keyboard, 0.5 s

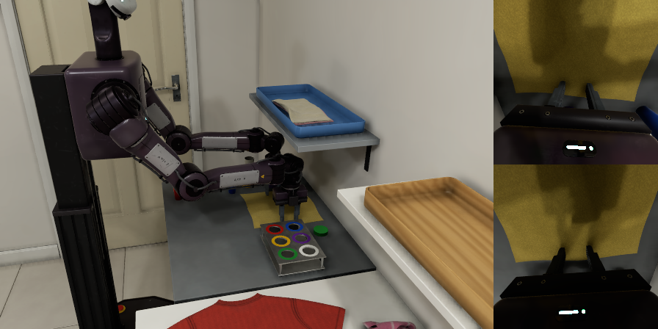R 144 783 1240, 0 100 0, 98 0 20, 40. L 102 783 1442, 1 100 0, -98 1 -20, 40. Base. Camera 797, 0 42 91, 100 1 0

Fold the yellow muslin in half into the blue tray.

R> x12 L> x10
